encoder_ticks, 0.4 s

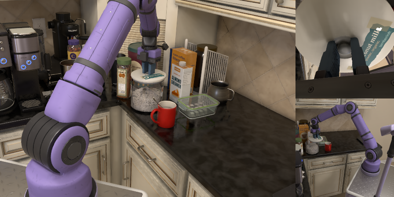R joints 21 38 25 88 -19 58 30, 903 -127 199, 0 -1 -100, -35 -94 2, 22. Camera -297 -426 641, 88 22 -42, 26 -96 4
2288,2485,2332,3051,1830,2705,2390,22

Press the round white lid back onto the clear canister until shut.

2250,2554,2315,2977,1817,2707,2402,0
